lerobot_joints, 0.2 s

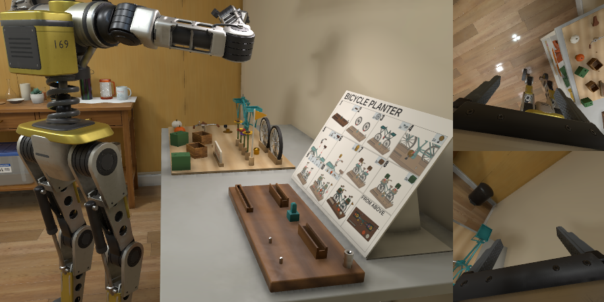R joints 62 68 -49 109 50 -40 -39, 595 -300 415, 93 23 -27, 32 -21 92, 110. L joints 122 52 -97 117 116 -98 65, 353 196 381, 0 0 -100, 0 -100 0, 110. Torso joints 483. Base. Camera -738 -936 404, 85 44 -30, 47 -88 1
{"right_j1.pos": 61.8, "right_j2.pos": 68.2, "right_j3.pos": -48.8, "right_j4.pos": 108.7, "right_j5.pos": 49.8, "right_j6.pos": -39.7, "right_j7.pos": -39.2, "right_grip.pos": 100, "left_j1.pos": 122.3, "left_j2.pos": 52.4, "left_j3.pos": -96.6, "left_j4.pos": 116.8, "left_j5.pos": 116.2, "left_j6.pos": -98.1, "left_j7.pos": 65.3, "left_grip.pos": 100, "t1.pos": 483.3, "forward.pos": 0.0, "left.pos": 0.0, "turn_left.pos": 0.0}

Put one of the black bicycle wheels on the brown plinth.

{"right_j1.pos": 59.6, "right_j2.pos": 70.9, "right_j3.pos": -46.6, "right_j4.pos": 107.0, "right_j5.pos": 58.7, "right_j6.pos": -54.8, "right_j7.pos": -35.8, "right_grip.pos": 100, "left_j1.pos": 122.3, "left_j2.pos": 52.4, "left_j3.pos": -96.6, "left_j4.pos": 116.9, "left_j5.pos": 116.2, "left_j6.pos": -98.1, "left_j7.pos": 65.3, "left_grip.pos": 100, "t1.pos": 484.2, "forward.pos": 0.0, "left.pos": 0.0, "turn_left.pos": 0.0}
